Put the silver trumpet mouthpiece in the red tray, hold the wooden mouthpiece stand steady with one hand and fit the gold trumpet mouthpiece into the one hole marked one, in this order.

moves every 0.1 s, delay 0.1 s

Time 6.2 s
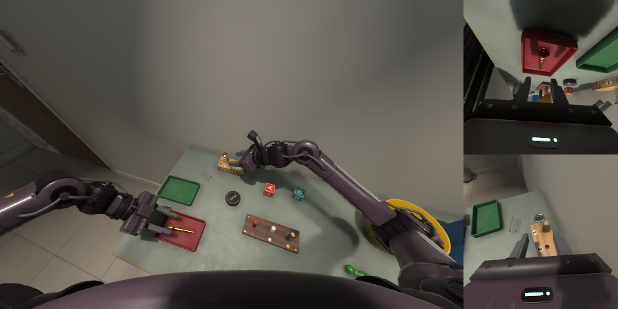C550 R501625349434562542554500584050e601597269 L452630285571570490514500599040e369556228

hold
L501500498
R497503501 L502505498500501500500
R493508504 L504512498
R489513507 L506518499500501501500
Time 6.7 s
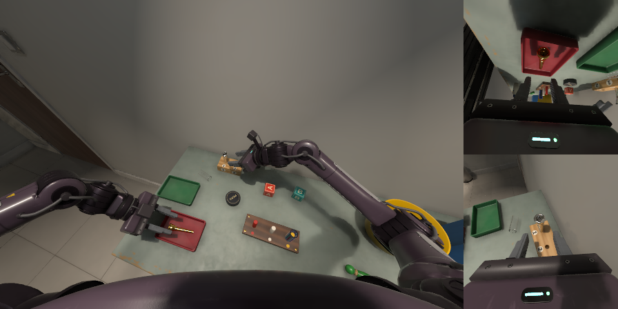C550 R500626349434562542554500584050e600597269 L452631284571570490515500599040e368555230

R487516509 L507521499e503470534
R487514508 L506521498e505471536
R489511507 L504517499e507478532
R492508504 L504512497e506486524
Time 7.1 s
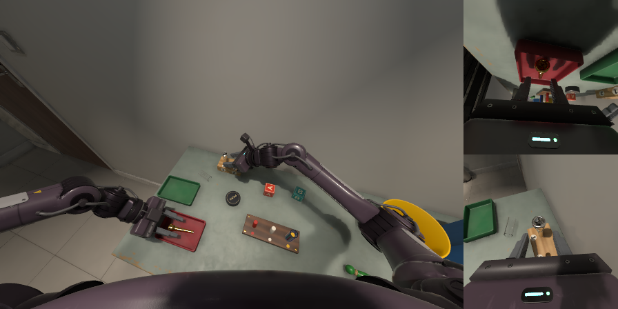C550 R495632353434562542554500584050e595600271 L455640284570571489516500599040e369545242

R495504501 L502507498e505491516
R498501500 L501503499e503496509
Le501498504
hold
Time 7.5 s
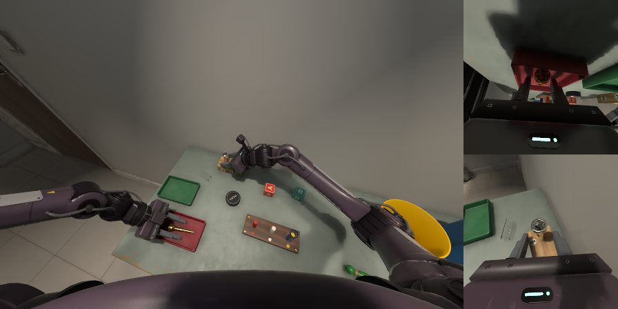C550 R492635354434562542554500584050e592601272 L456644284570571489516500599040e371540250

hold
R501499499500500501460 L500499499500501500460
R501499499500500501460
R501500499500500500460 L501499499500500500500
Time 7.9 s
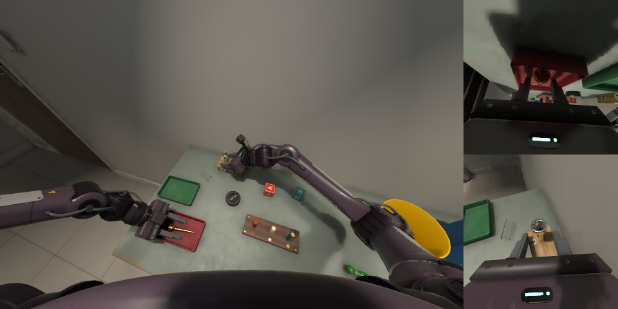C550 R492635354433561542554500584050e592601272 L456644284570571488516500599040e371540250

L501499498
R501499499
R501499499500500500462
hold
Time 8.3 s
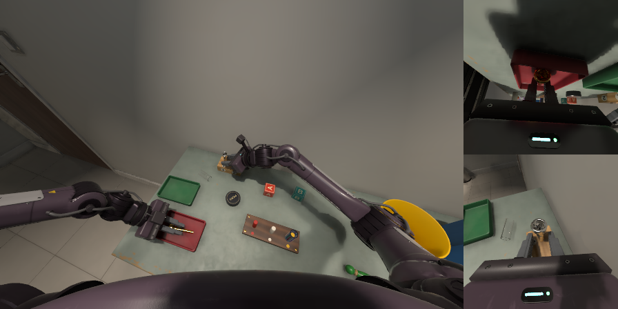C550 R492635354433562542554500584016e592601272 L456644284570570488516500599012e371540250

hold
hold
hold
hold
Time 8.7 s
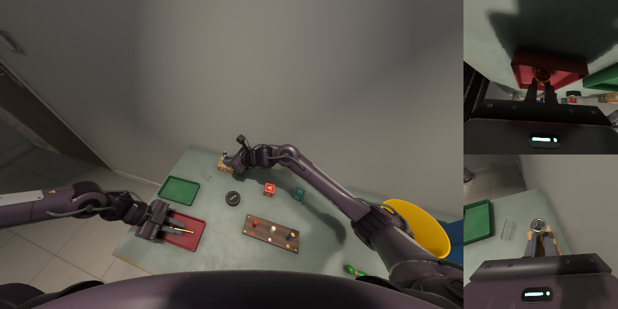C550 R492635354433562542554500584012e592601272 L456644284570570488516500599012e371540250

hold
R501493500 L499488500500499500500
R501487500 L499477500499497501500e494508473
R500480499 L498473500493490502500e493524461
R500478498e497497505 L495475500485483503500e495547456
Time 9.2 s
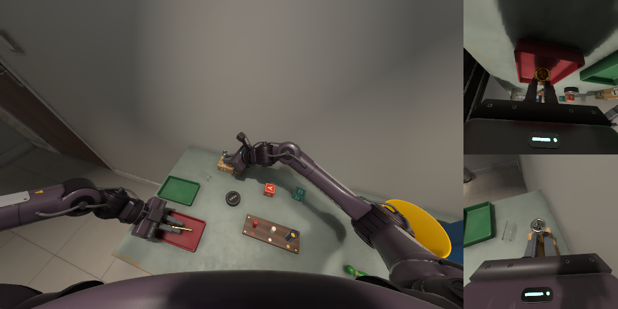C550 R492630354433562542554500584012e592600273 L455637284570571490508505600013e369546238

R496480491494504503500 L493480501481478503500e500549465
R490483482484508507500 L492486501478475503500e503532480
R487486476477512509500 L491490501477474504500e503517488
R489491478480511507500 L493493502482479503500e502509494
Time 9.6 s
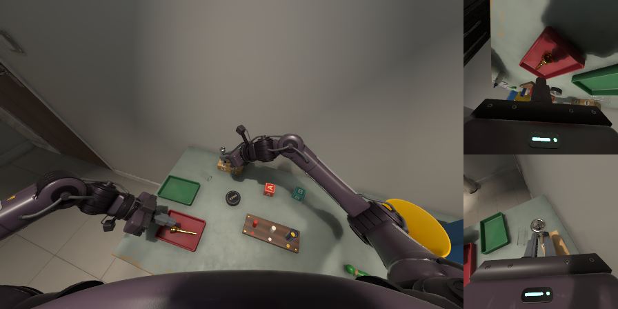C550 R488622348432564537562522575012e589601276 L452630286569572493472535589000e370563226

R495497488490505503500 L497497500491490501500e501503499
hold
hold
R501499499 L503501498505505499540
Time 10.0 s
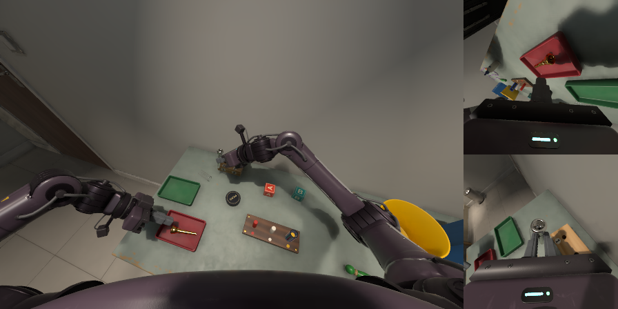C550 R487622345432566534564530570012e587602276 L451630286569572494464542583000e370565225

L505502496510511499500
L507504494514516498500
L508506494517520497500
L508506494518521497500
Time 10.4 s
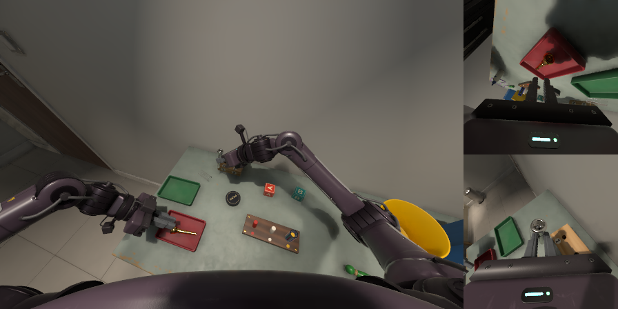C550 R487622345432566534564530570012e587602276 L453631285570571492482528594019e370563226

L508506494518520497500
L508509494516517498500
L507511495512513498500e500454534
L506512496506507499500e504462535
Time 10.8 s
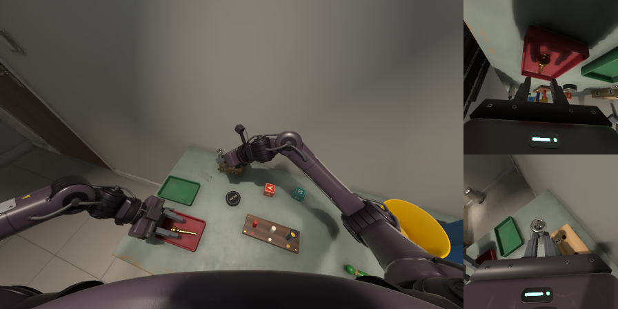C550 R487622345432566534564530570012e587602276 L456635283570571490510504599040e369553233

L506513497502502499500e505479528
L504513498
L502512498
L502509499
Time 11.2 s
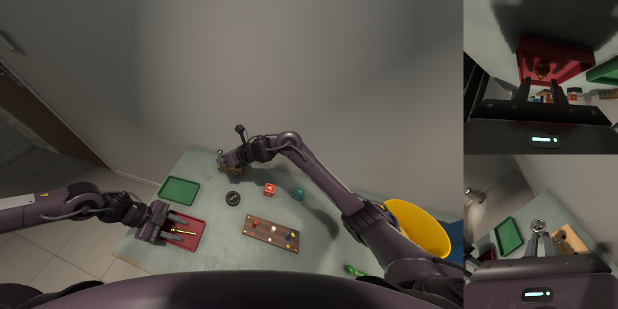C550 R487622345432566534564530570012e587601276 L458641282570570489515500599040e370542245

L502506499
hold
hold
hold
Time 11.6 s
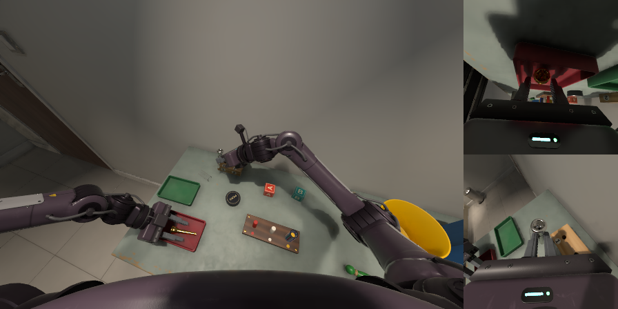C550 R487622345432566534564530570012e587601276 L459644282571570490514500599040e371541249

hold
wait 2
L500500498
hold
hold
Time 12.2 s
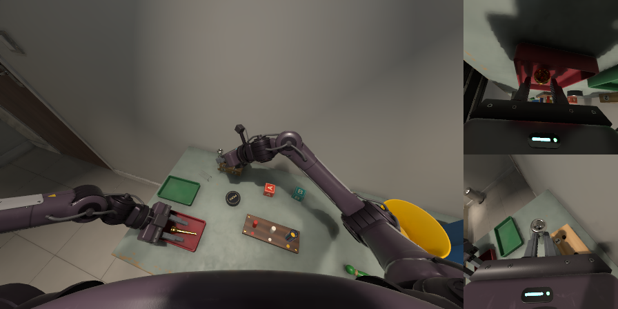C550 R487622345432566534564530570012e587601276 L458644282571570490514500599040e371541249

hold
L501499499500500500460
hold
hold
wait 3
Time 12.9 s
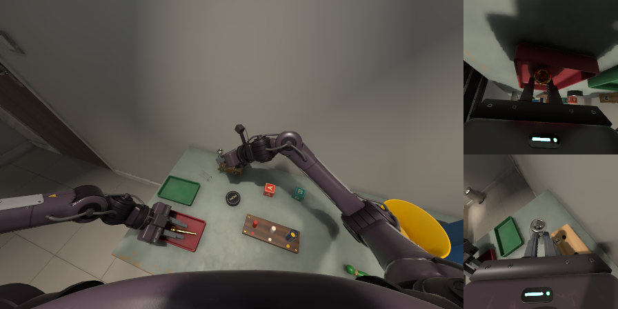C550 R487622345432566534564530570012e587601276 L458644282571570490514500599017e371541249

hold
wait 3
R498498493495503502500 L499487499
R495497487489506504500 L498476500499498501500
R492497482485509504500 L497472500493491502500e492533457
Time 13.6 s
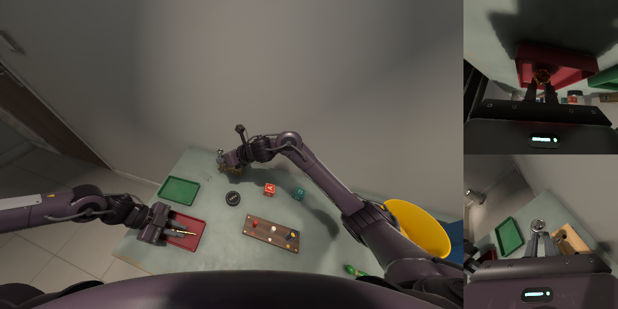C551 R486622343432566532566536566012e586602276 L458640282570570490514500599014e369543242

R490497480483510504500 L494474500485483503500e496552453
R489498478482511504500 L491479501480477504500e502543466
R490498478481512504500e490501504 L490486502478475504500e504525482
R490499478480513504500e496494508 L491490503477474503500e503514490
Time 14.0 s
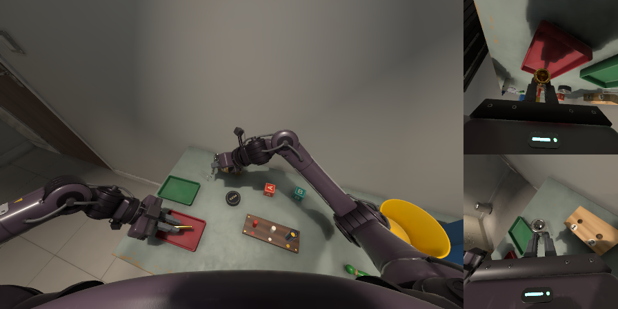C550 R482621336432569526571552547012e582604277 L456632284570571493491519598014e369560228

R489499477480513504500e501489512 L492492503476474503500e503511493
R489500477480513503500e502488513 L491494503477474503500e502509495
R490500477480513502500e500487513 L491495503478473503500
R490500476480513501500e499487513 L491495503478473503500
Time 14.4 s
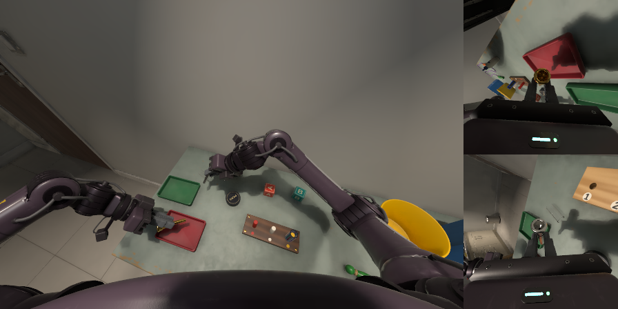C550 R476621326433572518574566514012e582600281 L451628285569572495454549574014e371566223

R489501477480514501500e498487513 L491495503478474503500
R489502477481514500500e497486513 L491495503477473502500e500501498
R490502477481514500500e496486513 L492495503478473502500e499496498
R490501476481515499500e494488512 L492495503478473502500e499497498
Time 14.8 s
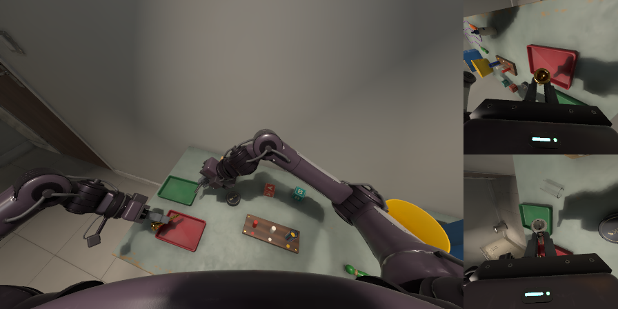C550 R471622316435576510573565478012e582595286 L447627287568574498430565529014e372569220

R489502476481515498500e490491511 L491495503478473501500e499498499
R489502476482515498500e489490511 L491495503478473501500e498494499
R490503477482515498500e490488512 L491496503478473501500e499496499
R490502477482516497500e488490511 L492495503479473501500e500500499
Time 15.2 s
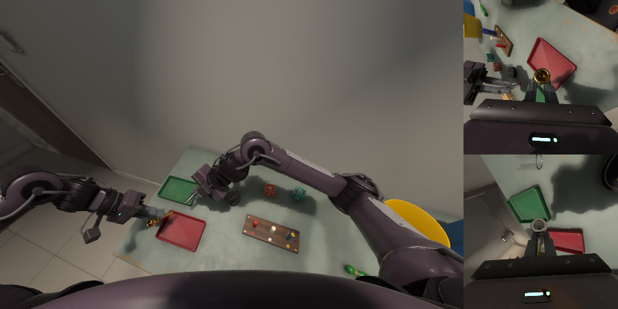C550 R466624305439579501564550441012e577589292 L442625289566575501429563469014e372568219

R490503477483516496500e485491510 L492494503479472501500e499496499
R489503476483516496500e484492509 L491495503478472500500e499493500
R489503477483516496500e484491509 L491496503478473500500
R490504477484516495500e483492508 L491495503479473500500
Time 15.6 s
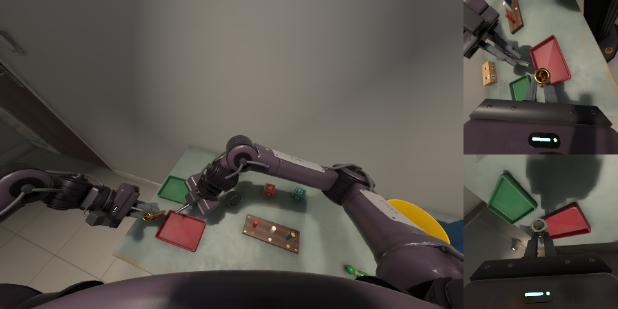C550 R461625296442581495550531419012e573586295 L438623291565576503448548429014e372567218

R490505477485517494500e482492508 L491495504479472500500
R491511479487515495500e484498504 L492495503479472499500e499496499
R493519483489512496500e487507498 L492495503480472499500e499494499
R496519489493508497500 L493496503483477499500e499496500
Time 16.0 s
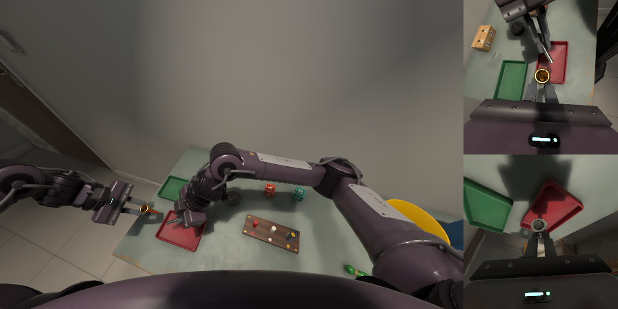C550 R456630286447584489528505404012e564585298 L434621293564577506490516402014e372567217

R499515494497504499500 L495497502488483500500
R501509498 L498498500493490500500
hold
L501498499
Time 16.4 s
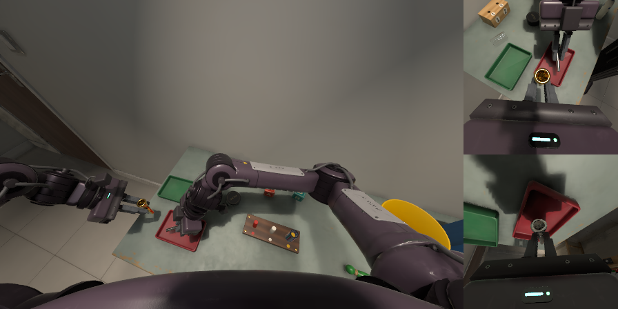C550 R455636284448585488523500403012e564587297 L432620294562578508512501401014e372567216

hold
R501499499
R500504499
R498510500
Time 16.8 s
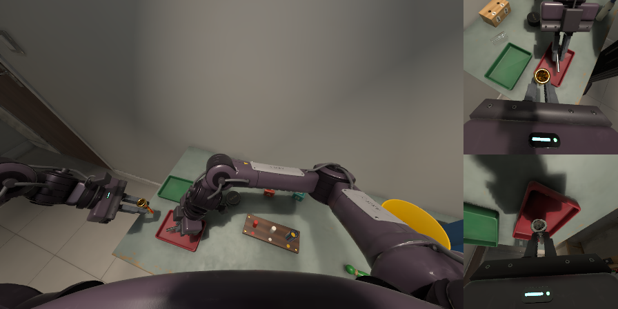C550 R455636284448585488523500403012e564587297 L432620294563578508512500401014e372567216

R498514500
R498515500
R499512499
R500507499
